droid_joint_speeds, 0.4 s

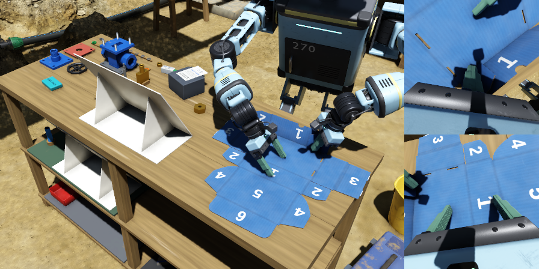R joints 100 12 -85 54 109 -55 -54, 635 27 18, 6 65 -76, 100 -9 0, 95. L joints 125 35 -117 97 110 -54 -2, 506 126 31, -5 -31 -95, -80 -56 22, 0. Torso joints 422. Base. Camera 1609 232 924, -69 -35 -63, -45 89 1

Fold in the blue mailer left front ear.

[0.00, 0.00, 0.00, -0.01, 0.00, 0.00, 0.00, 0.13, 0.05, -0.04, -0.05, -0.11, 0.01, -0.06, 0.55, 1.00, 0.000, 0.000, 0.000, 0.000]
